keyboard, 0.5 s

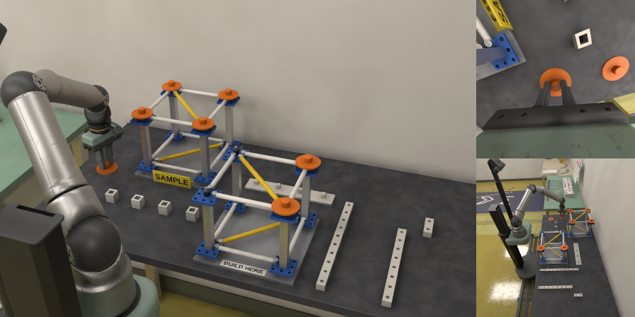R -425 962 1492, 0 100 1, -59 0 -81, 21. Base. Camera 1032, -1 54 84, 100 2 0

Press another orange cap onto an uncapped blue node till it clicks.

> d74 r61 s77 x21
